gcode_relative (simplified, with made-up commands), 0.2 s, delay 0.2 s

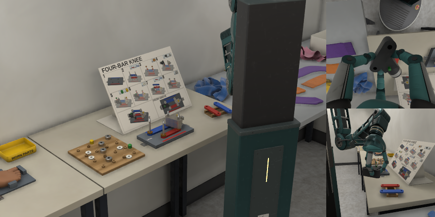R 333 -134 150, -1 1 -100, 15 99 1, 37, tips 0 -23 151, 29 17 152, -21 12 152. Base. Camera -1618 831 1052, 87 -26 -42, -30 -96 -1

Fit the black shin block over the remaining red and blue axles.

G91 G1 X0.0 Y0.0 Z0.0 A0.0 B0.0 C0.0 S22.7
M100 (index) 0.0 -1.0 0.0
M100 (base) -54.8 0.0 0.1
